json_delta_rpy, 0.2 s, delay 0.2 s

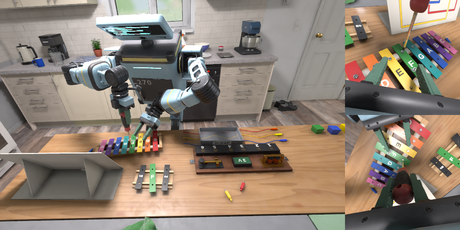R 486 4 210, 3 -1 -100, 45 90 0, 32. L 432 29 72, 76 -36 -54, -42 -91 0, 60. Base. Camera 1067 397 637, -81 -23 -53, -24 97 -5

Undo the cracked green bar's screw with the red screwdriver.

{"right": {"position": {"x": 0.5, "y": 1.4, "z": -0.6}, "rotation": {"roll": 0.0, "pitch": 0.0, "yaw": -23.6}, "grip": 0.00}}
